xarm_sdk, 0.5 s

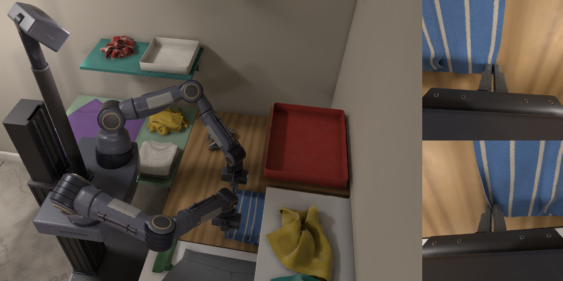R 569 -52 764, 0 0 -100, 100 -6 0, 4. L 574 176 764, 0 0 -100, -100 6 -1, 4. Base. Camera 681 -927 2154, -13 70 -70, 99 16 -2
right.set_servo_cartesian([569.4, -51.8, 763.9, 179.9, 0.0, 86.8])
right.set_gripper_position(30)
left.set_servo_cartesian([574.0, 176.3, 764.0, -179.7, -0.1, -93.7])
left.set_gripper_position(30)
base.move(0.0, 0.0, 0.0)

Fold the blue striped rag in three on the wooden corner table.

right.set_servo_cartesian([568.6, -53.5, 761.0, 179.7, 0.1, 86.8])
right.set_gripper_position(7)
left.set_servo_cartesian([574.7, 175.4, 761.0, -179.8, -0.1, -93.4])
left.set_gripper_position(7)
base.move(0.3, 0.0, 0.0)
